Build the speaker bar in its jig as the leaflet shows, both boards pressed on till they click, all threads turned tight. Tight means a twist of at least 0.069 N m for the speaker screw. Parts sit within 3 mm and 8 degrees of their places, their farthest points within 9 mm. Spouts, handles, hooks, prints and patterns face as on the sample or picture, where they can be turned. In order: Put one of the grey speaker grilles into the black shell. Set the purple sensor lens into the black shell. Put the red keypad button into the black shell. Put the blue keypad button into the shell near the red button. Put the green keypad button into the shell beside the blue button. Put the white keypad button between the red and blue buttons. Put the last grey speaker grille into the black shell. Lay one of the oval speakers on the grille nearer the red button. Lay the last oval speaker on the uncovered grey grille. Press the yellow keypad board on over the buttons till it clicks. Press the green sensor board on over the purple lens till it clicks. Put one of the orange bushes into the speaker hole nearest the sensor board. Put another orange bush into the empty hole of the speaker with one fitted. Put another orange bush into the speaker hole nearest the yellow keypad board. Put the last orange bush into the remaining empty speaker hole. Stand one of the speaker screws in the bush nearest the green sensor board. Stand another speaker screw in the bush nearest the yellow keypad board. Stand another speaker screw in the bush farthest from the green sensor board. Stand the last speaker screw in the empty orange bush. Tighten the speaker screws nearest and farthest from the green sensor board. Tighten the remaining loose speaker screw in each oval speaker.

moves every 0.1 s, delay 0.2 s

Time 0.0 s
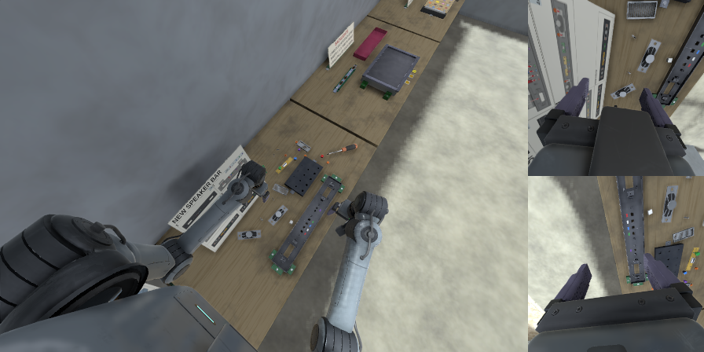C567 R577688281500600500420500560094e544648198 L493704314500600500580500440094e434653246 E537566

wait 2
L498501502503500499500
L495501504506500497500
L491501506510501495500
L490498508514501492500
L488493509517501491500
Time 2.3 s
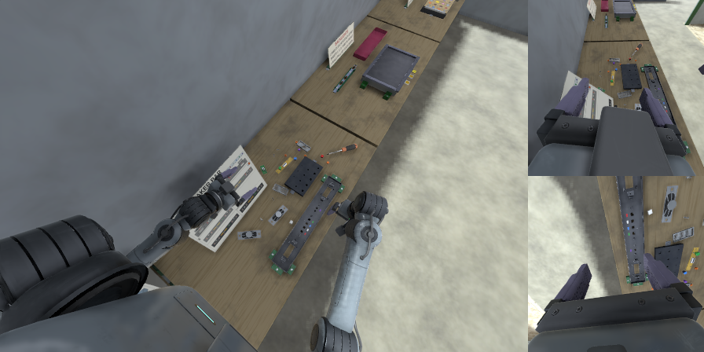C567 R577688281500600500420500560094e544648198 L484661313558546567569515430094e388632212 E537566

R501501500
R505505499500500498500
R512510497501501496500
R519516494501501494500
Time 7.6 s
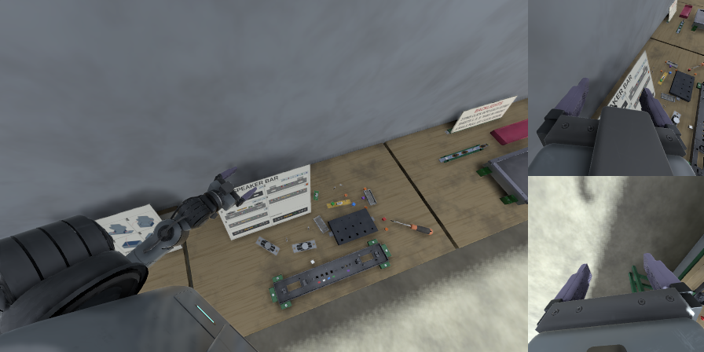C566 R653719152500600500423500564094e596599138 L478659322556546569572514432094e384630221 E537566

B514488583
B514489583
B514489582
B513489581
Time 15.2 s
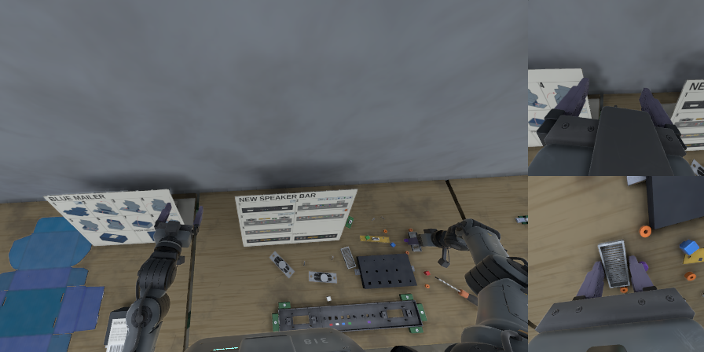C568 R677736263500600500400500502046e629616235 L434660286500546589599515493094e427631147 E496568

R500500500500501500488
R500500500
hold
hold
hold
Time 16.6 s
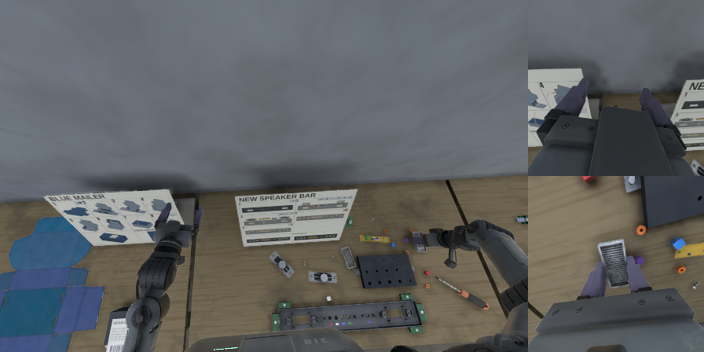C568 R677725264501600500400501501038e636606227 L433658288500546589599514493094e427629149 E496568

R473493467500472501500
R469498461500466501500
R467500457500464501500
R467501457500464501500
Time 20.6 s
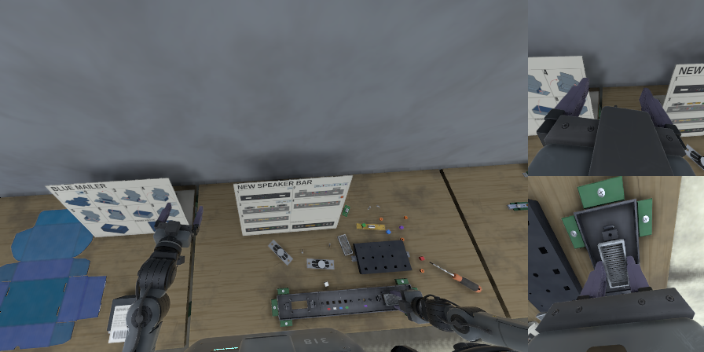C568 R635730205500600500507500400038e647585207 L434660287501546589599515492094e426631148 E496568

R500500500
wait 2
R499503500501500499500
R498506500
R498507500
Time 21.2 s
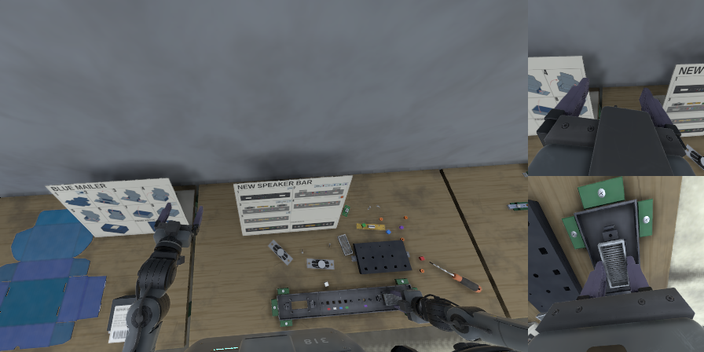C568 R635730205500600500507500400038e647585207 L434660287501546589599515492094e426631148 E496568

R499505501
R500505500
R500505500
R500505500
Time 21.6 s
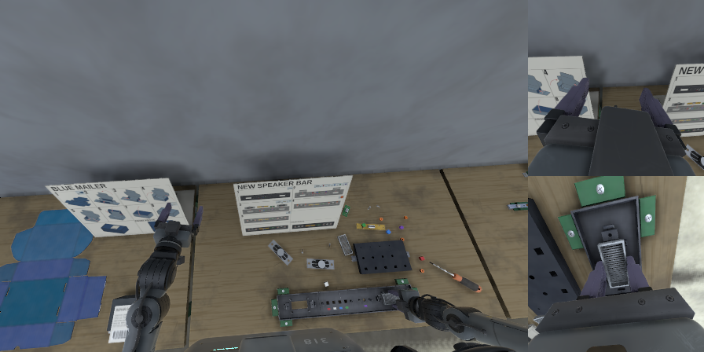C569 R636732204500600500507500400038e647587203 L435660284500546589599515492094e428631145 E496568

R500505501
R500503500
hold
hold
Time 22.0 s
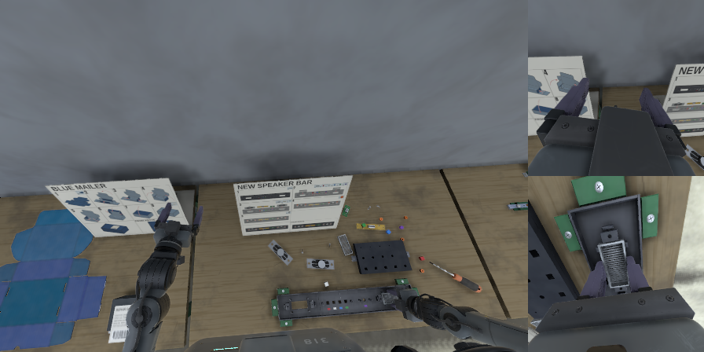C568 R635735206500600500507500400038e645590204 L434660287501546589599514492094e426631148 E496568

R500500500500500500510
R500500500500500500507
hold
hold
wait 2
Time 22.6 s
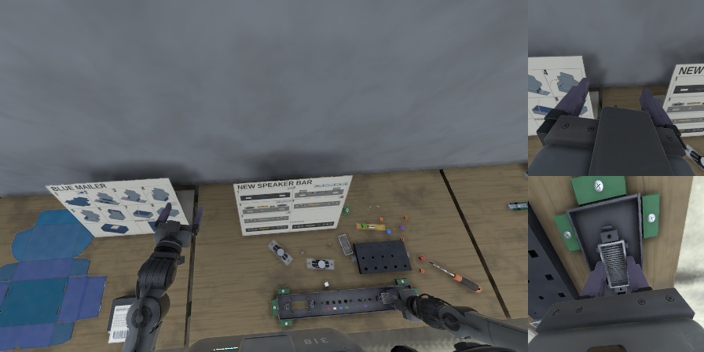C568 R635735206500600501506501400042e645590204 L434660287501546589599515492094e426631148 E496568

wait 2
R500491500
R500481501
R502471504
R504467511500500500483
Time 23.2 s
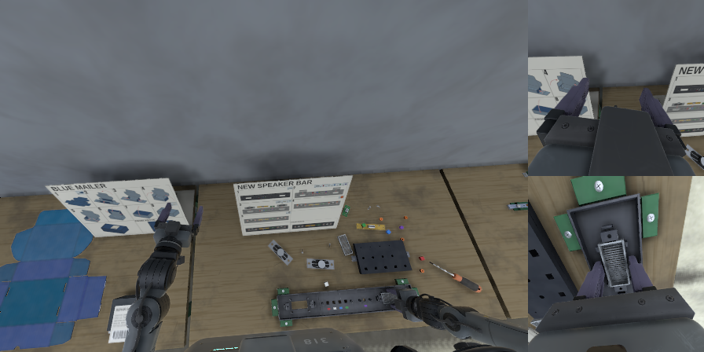C569 R636733204500600501507500400045e647588203 L434660284500546589599515492094e428631145 E496568

R510476526
R516489541
R520496551
R523499556
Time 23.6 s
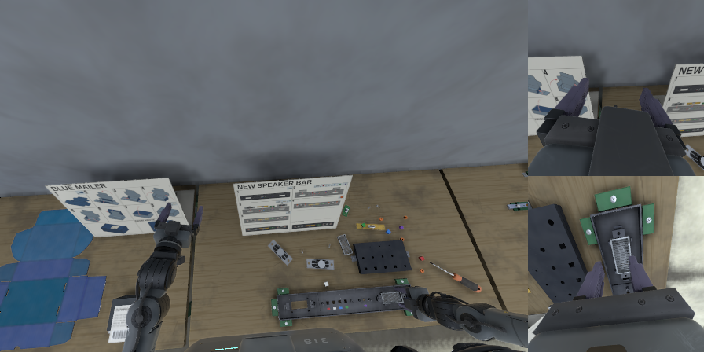C568 R636722209501600500507500400045e648577213 L434660287501546589599514492094e426631148 E496568

R523500557
R523500557
R523500558
R524500558
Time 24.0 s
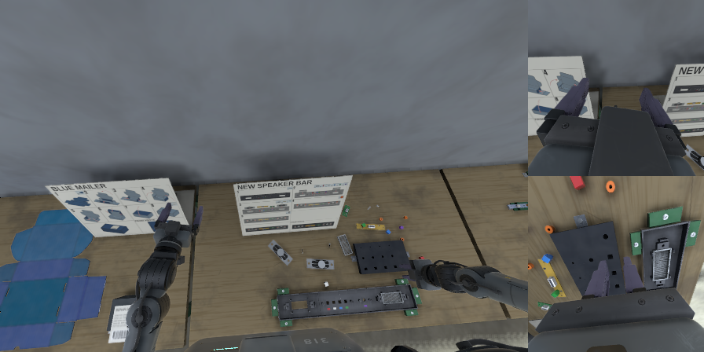C568 R647721235501600501507501400028e648577215 L434660287501546589599515492094e426631148 E496568

R524500557
R522500555
R518500548
R514502537
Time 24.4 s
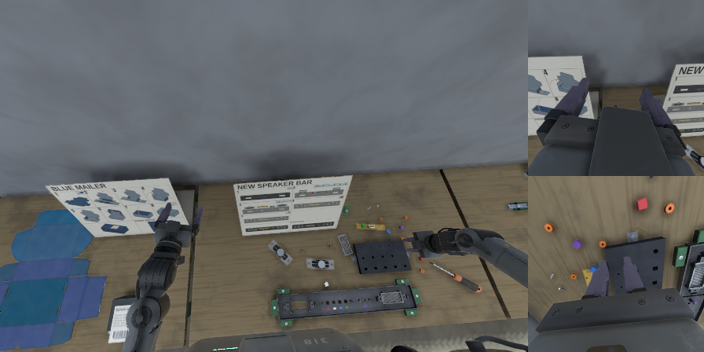C568 R658721260500600501506501400028e645591216 L434660287501546589599515492094e426631148 E496568

R509509521
R504516509
R501513502
hold
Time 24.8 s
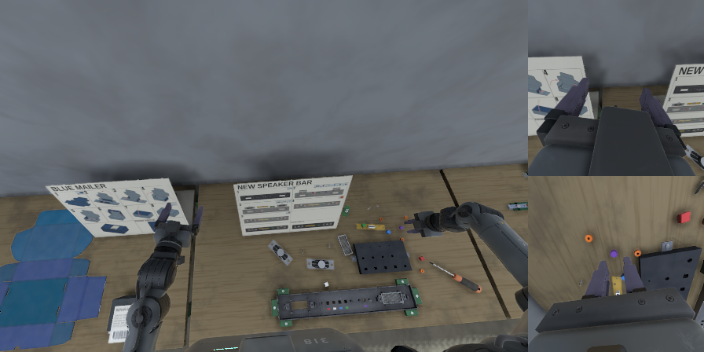C568 R664722276500600500507500400028e638605226 L434660287501546589599515492094e426631148 E496568

hold
R501499500500500500500
hold
R500501500
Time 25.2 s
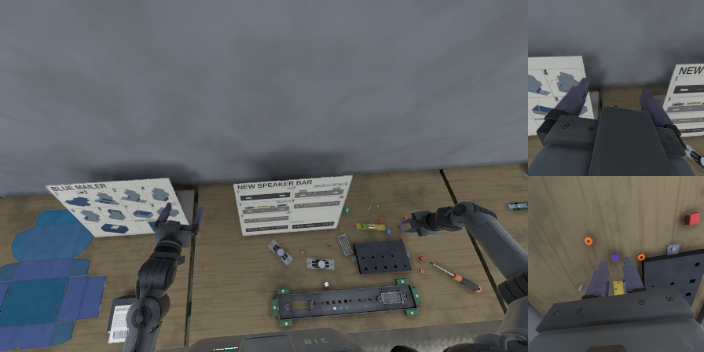C568 R664725277500600500507500400028e636607228 L434660287501546589599514492094e426631148 E496568

R500508500
R500514501
R499517501
R501515500
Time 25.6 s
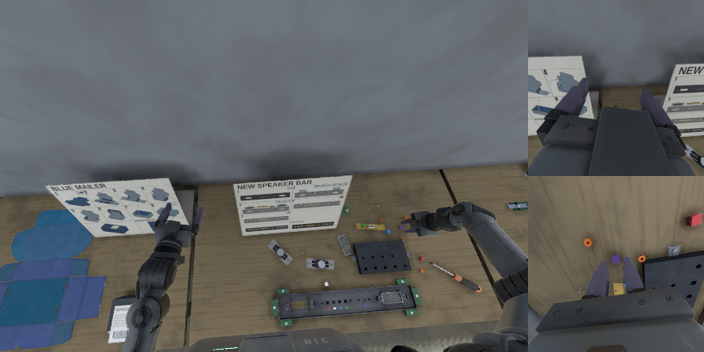C568 R664728277500600500507500400028e635609229 L434660287501546589599514492094e426631148 E496568

R501512499
R500508500
R500504501
hold
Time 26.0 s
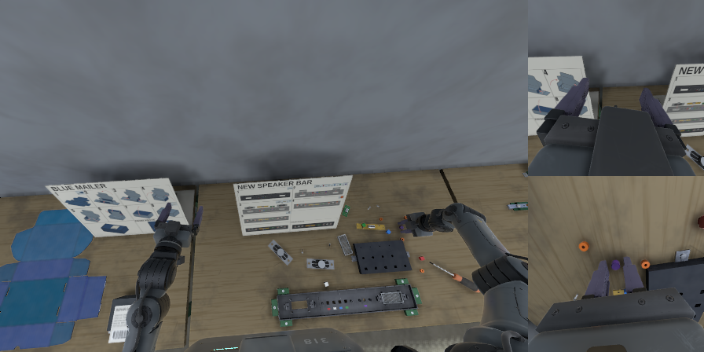C568 R664734277500600500507500400028e631614233 L434660287501546589599515492094e426631148 E496568

hold
R500500499499500500482
hold
hold
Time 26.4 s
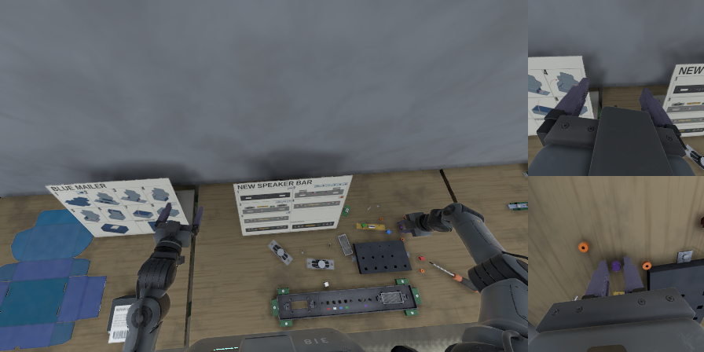C568 R664734277500600500507500400028e630615234 L434660287501546589599514492094e426631148 E496568

hold
hold
hold
hold
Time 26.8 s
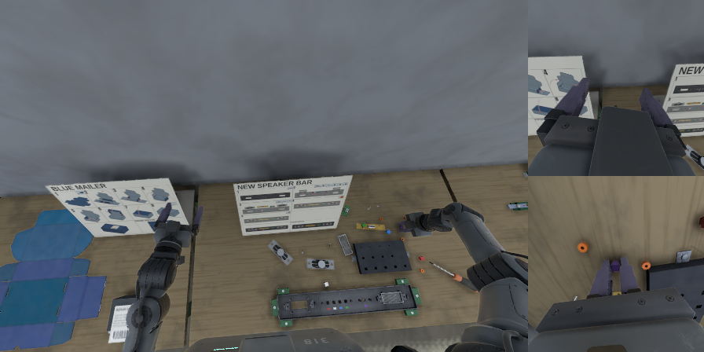C568 R664734277500600500507500400015e629615235 L434660287501546589599514492094e426631148 E496568

hold
R500500500500500500496
R500500500500500500505
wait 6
R500492500
R500482500
R500469498
R496462496
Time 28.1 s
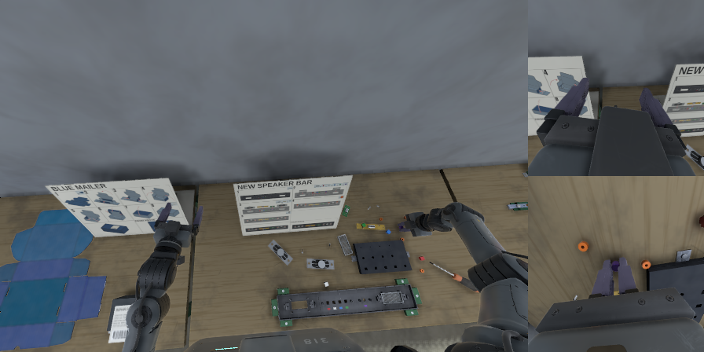C569 R665733276500600500507500400015e631614232 L434660284500546589599515492094e428631145 E496568

R486469487
R474483477
R462494467
R456498462
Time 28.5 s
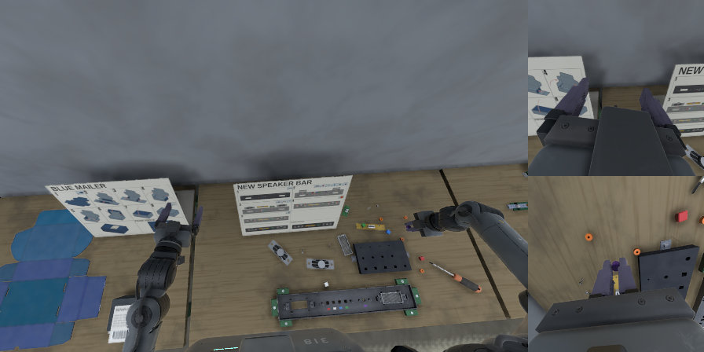C568 R662719275501600500507499400015e640601223 L434660287501546589599514492094e426631148 E496568

R453500459
R453500459
R453501459
R454501458
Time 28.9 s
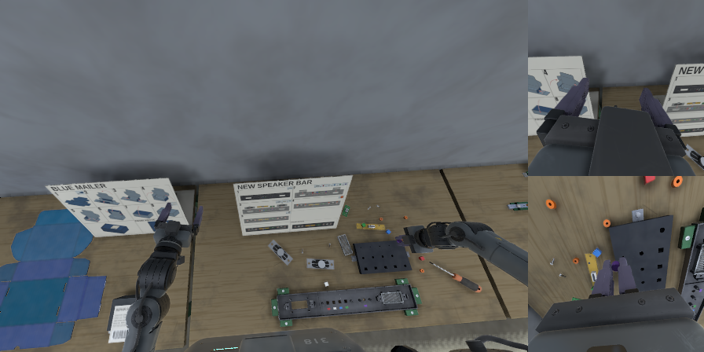C569 R645717257501600500507499400015e647586214 L435660284500546589599514492094e428631145 E496568

R454500458
R455500459
R456500461
R459500464
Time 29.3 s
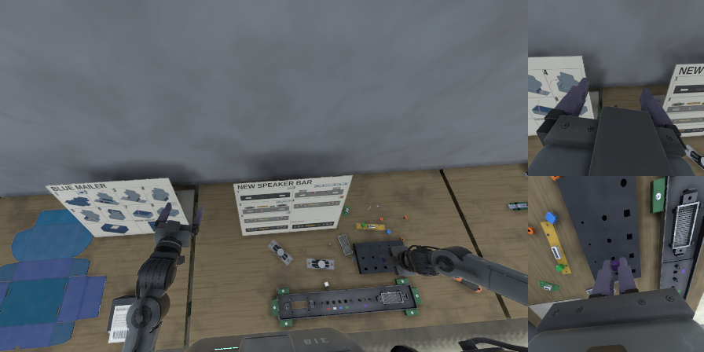C568 R623717240500600500506500400015e647580215 L434660287501546589599515492094e426631148 E496568

R470500474
R482500484
R492500493
hold
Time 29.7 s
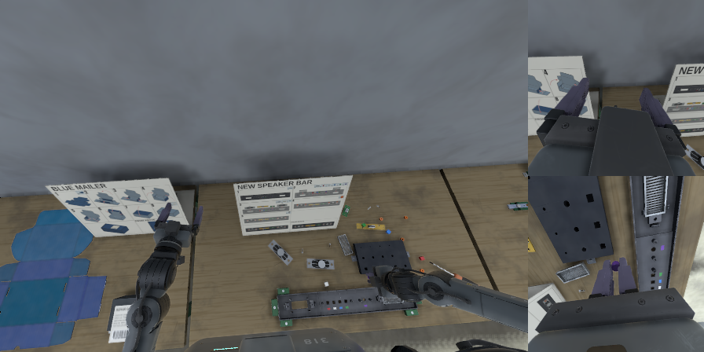C569 R607717224500600500507499400015e648583210 L434660284500546589599515492094e428631145 E496568

hold
hold
B496500500
R500500500 B483500500
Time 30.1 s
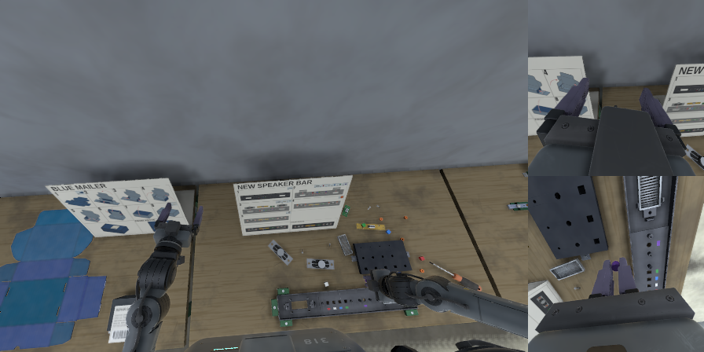C568 R604717224500600500507499400015e647584211 L434660287501546589599514492094e426631148 E496568

B468500500
R500501494500500500500 B459500500
B459499500
B469499500
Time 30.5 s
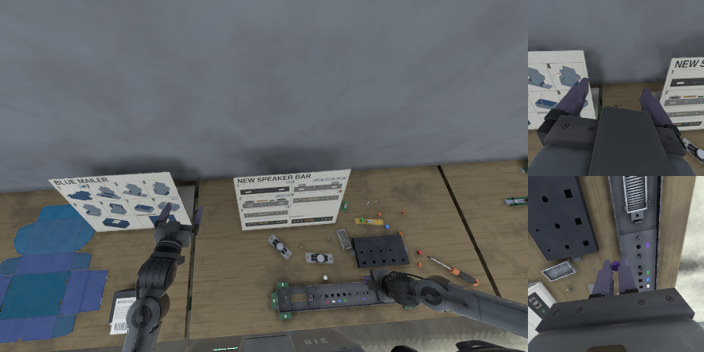C568 R604717221500600499508499400015e647584211 L434660283500546589599514493094e427631146 E496568

B485500500
hold
hold
hold
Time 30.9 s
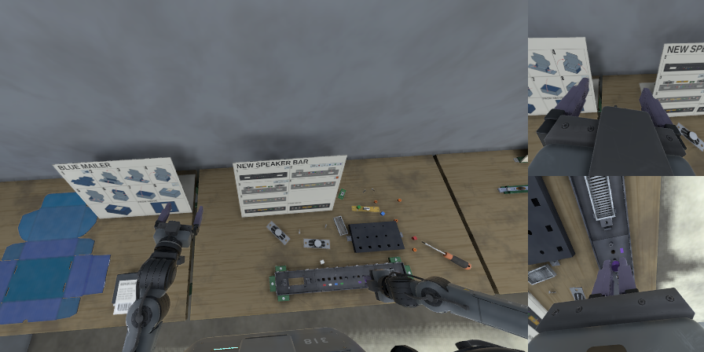C567 R603717224500600500508500400015e646583212 L432659286500546589599514493094e426630147 E496568

hold
hold
hold
R500506500
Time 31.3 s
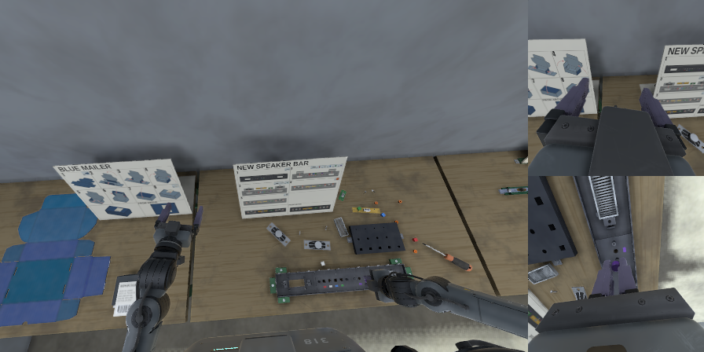C568 R604716224500600500508500400015e647583212 L434659286500546589599515493094e427630147 E496568

R500512500
R500515500
R500515500
R500514500
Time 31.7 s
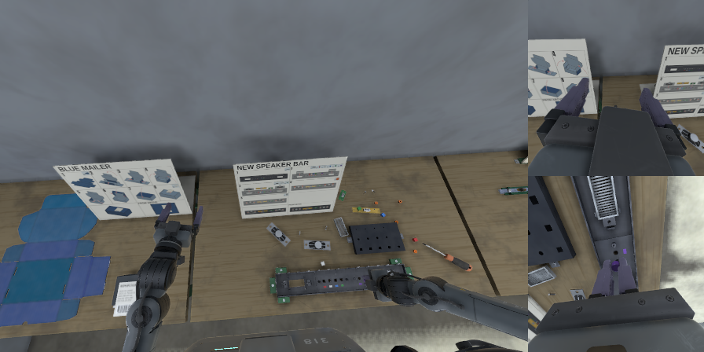C568 R604719224500600500508500400015e647586210 L434659286500546589599515493094e427630147 E496568

R500512500
R500508500
R500505500
hold
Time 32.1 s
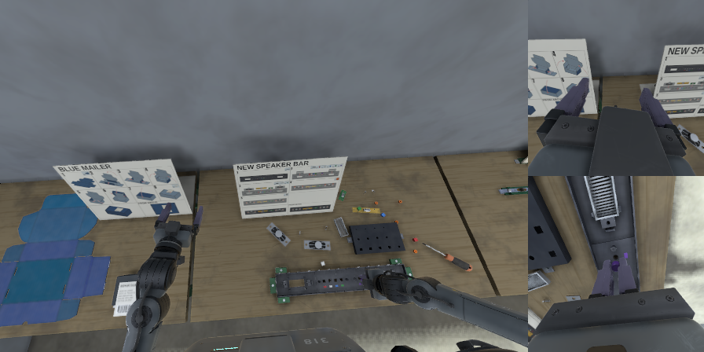C568 R605726225500600500506500400015e646592207 L436660290501546589599515491094e427631151 E496568

R500501500
hold
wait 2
R500504501
R501507501
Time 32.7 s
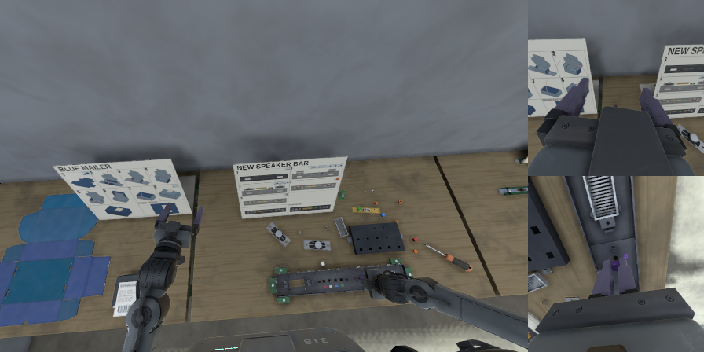C568 R605727225500600500506500400015e645594206 L436660290502546589599514491094e427631151 E496568

R500508501
R500508500
R500507500
R500505500
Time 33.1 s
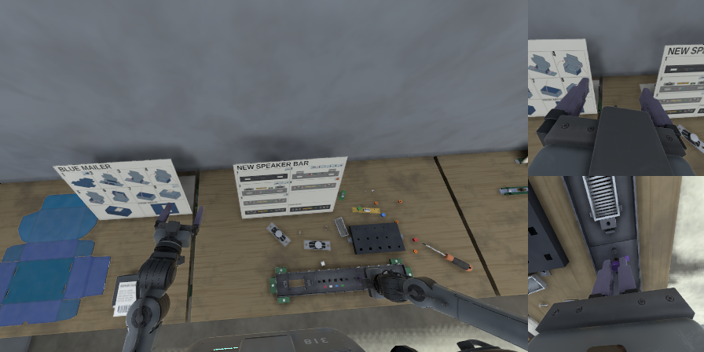C568 R606730225500600500506500400015e644596205 L436660290502546589599515491094e427631151 E496568

R501506500
R500507500
hold
hold
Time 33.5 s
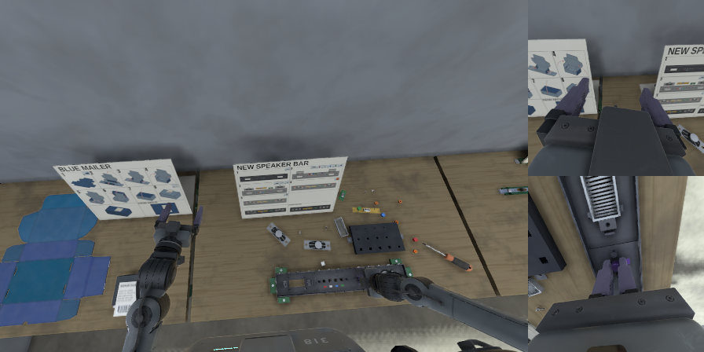C568 R606733225500600500506500400015e643599204 L436660290502546589599514491094e427631151 E496568

hold
R500500500500500500510
R500500500500500500506
hold
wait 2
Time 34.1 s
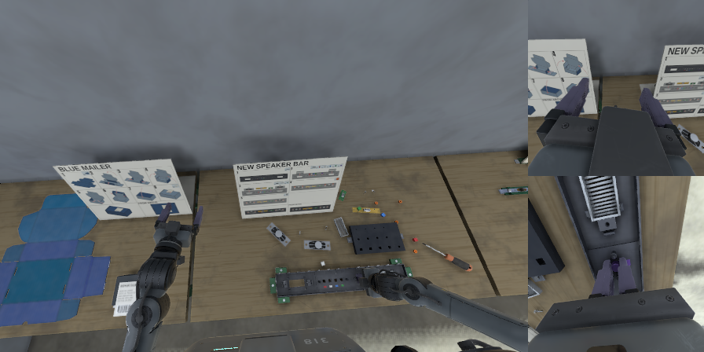C568 R605734225500600500506500400015e643600204 L436660290502546589599514491094e427631151 E496568

hold
hold
hold
R501490500
R501479501
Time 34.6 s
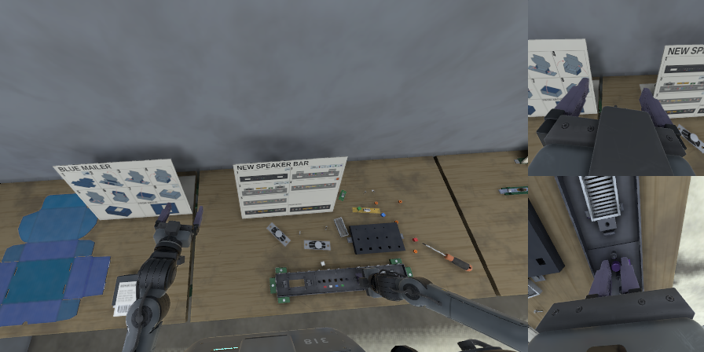C568 R605734225500600500506500400021e643600204 L436660290502546589599515491094e427631151 E496568

R506471504
R514469507500499500500
R529478516500498501500
R543491524500497501500
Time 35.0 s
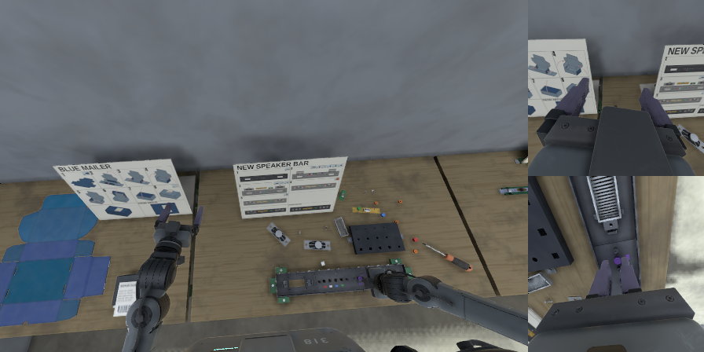C568 R606723226500600500508500400021e645591208 L434659286500546589599515493094e427630147 E496568

R552498529500497500500
R555500530500497500500
R556500532500496500500
R557500532500496500500
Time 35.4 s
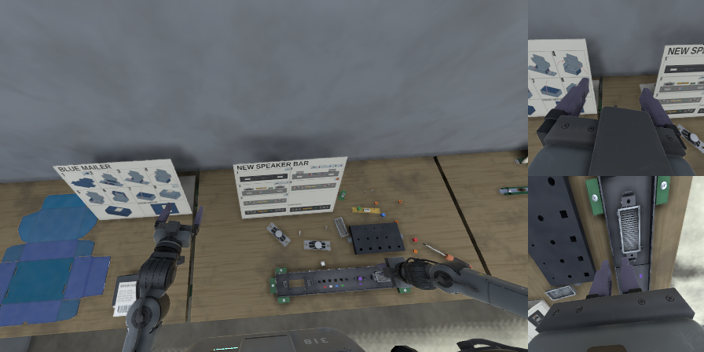C568 R626719237500600500512500401021e648580215 L434659286500546589599514493094e427630147 E496568

R557500532500497500500
R556500531500497500500
R556500531500496499500
R555500531500496499500
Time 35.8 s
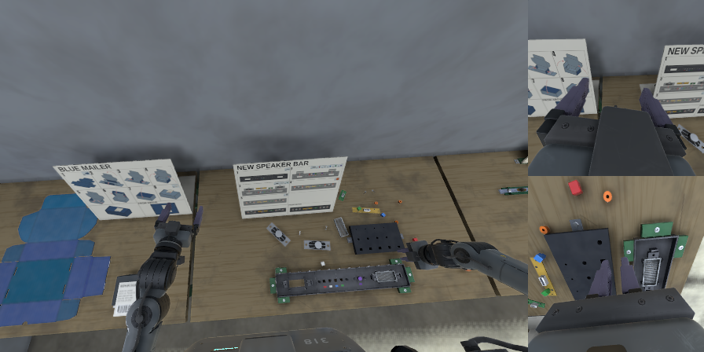C568 R652720250499600500516500401021e648582216 L436660290502546589599514491094e427631151 E496568

R548500526500497499500
R538503520500498500500
R523511512
R509518505
